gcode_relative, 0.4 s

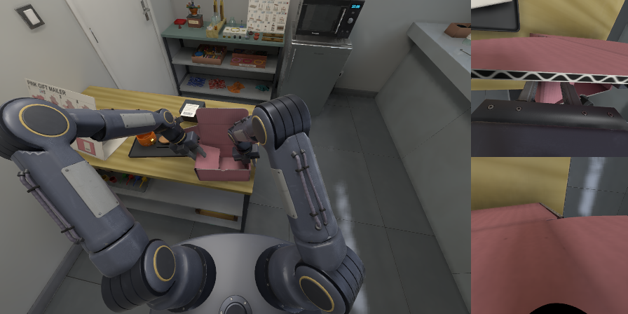R 496 -68 25, 0 -24 -97, -1 -97 24, 32. L 488 158 105, 0 -43 -90, 0 -90 43, 40. Base. Head 0 54. Camera 43 2 717, 58 0 -81, 0 -100 0

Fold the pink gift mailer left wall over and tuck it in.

T1 G91 G1 X0.0 Y0.3 Z0.0 A0.0 B0.0 C0.0 S32.2
T2 G91 G1 X-0.7 Y-5.0 Z-15.5 A8.9 B0.0 C0.0 S39.8
